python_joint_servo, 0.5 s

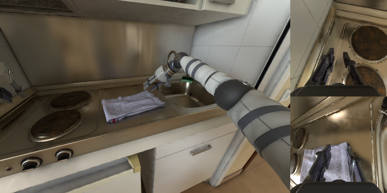R joints 114 30 105 34 -74 -70 5, 676 -248 963, 51 47 -72, 9 -86 -50, 45. L joints 134 34 74 54 -92 -73 35, 650 337 1015, 55 16 -82, 27 -96 -1, 26. Torso joints 402. Camera 134 -30 1195, 84 -29 -45, -33 -94 0
right.servo_j([1.990, 0.529, 1.827, 0.600, -1.288, -1.222, 0.088])
right.gripper.move(0.045)
left.servo_j([2.340, 0.585, 1.293, 0.936, -1.611, -1.278, 0.617])
left.gripper.move(0.026)
torso.move(0.402)

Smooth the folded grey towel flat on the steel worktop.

right.servo_j([1.957, 0.571, 1.815, 0.689, -1.289, -1.177, 0.122])
left.servo_j([2.339, 0.585, 1.293, 0.935, -1.611, -1.278, 0.616])
